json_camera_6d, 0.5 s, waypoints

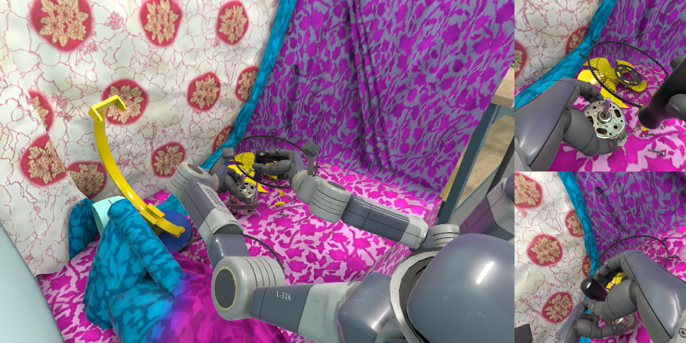R 11 -25 877, -88 -8 48, 45 -48 75, 24, tips 14 24 125, 24 63 125, 6 64 126, -10 40 66, -21 39 60. L -42 52 971, 63 50 59, 28 56 -78, 68, tips 15 -6 125, 23 -89 126, 6 -89 126, -11 -43 56, -22 -42 51. Camera 675, -2 -81 -59
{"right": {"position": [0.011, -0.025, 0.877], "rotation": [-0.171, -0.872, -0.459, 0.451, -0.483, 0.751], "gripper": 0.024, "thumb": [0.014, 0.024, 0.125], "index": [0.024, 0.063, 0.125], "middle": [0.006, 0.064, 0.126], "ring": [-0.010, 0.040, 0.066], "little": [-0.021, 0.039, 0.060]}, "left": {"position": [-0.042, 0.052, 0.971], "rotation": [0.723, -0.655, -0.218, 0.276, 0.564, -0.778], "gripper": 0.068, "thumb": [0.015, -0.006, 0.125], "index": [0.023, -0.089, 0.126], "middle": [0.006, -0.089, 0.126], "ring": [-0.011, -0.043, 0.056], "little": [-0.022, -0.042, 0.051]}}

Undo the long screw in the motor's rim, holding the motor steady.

{"right": {"position": [-0.001, -0.024, 0.876], "rotation": [-0.253, -0.855, -0.453, 0.446, -0.518, 0.730], "gripper": 0.006, "thumb": [0.020, 0.066, 0.107], "index": [0.021, 0.044, 0.118], "middle": [0.005, 0.044, 0.116], "ring": [-0.010, 0.040, 0.061], "little": [-0.020, 0.040, 0.054]}, "left": {"position": [-0.043, 0.052, 0.971], "rotation": [0.723, -0.656, -0.217, 0.276, 0.562, -0.780], "gripper": 0.053, "thumb": [0.018, -0.049, 0.116], "index": [0.022, -0.068, 0.124], "middle": [0.006, -0.065, 0.121], "ring": [-0.011, -0.043, 0.056], "little": [-0.021, -0.041, 0.051]}}
